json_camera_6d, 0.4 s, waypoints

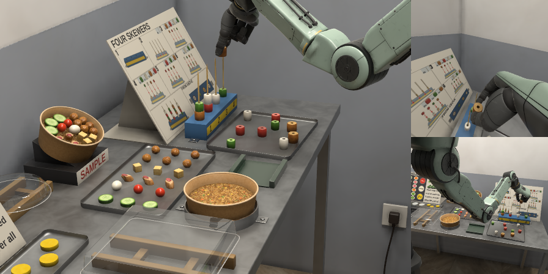R 47 -240 1822, -37 79 48, 35 -36 87, 11, tips 20 35 148, 21 76 150, 8 54 76, -13 51 68. Base. Camera 672, -2 -93 -38
{"arm": {"position": [0.047, -0.240, 1.822], "rotation": [-0.861, -0.490, 0.138, 0.345, -0.361, 0.866], "gripper": 0.011, "thumb": [0.020, 0.035, 0.148], "index": [0.021, 0.076, 0.150], "middle": [0.008, 0.054, 0.076], "ring": [-0.013, 0.051, 0.068]}, "base": [0.000, 0.000, 0.000]}

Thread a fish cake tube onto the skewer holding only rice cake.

{"arm": {"position": [0.029, -0.231, 1.833], "rotation": [-0.865, -0.486, 0.129, 0.334, -0.365, 0.869], "gripper": 0.000, "thumb": [0.021, 0.042, 0.147], "index": [0.021, 0.068, 0.148], "middle": [0.008, 0.054, 0.077], "ring": [-0.013, 0.051, 0.068]}, "base": [0.000, 0.000, 0.000]}
